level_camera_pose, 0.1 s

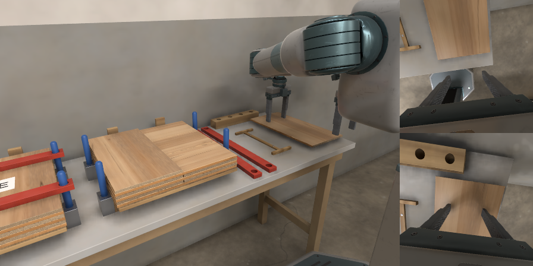R 380 491 1336, 0 100 0, 86 0 51, 95. L 569 432 1024, 0 100 0, 86 0 51, 96. Base. Camera 524, -1 39 92, 100 2 0
R595623584500600500586500551095 L642608506500600500586500551096 B500500500

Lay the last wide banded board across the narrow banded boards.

R598625580500600500586500551095 L641612508500600500586500551096
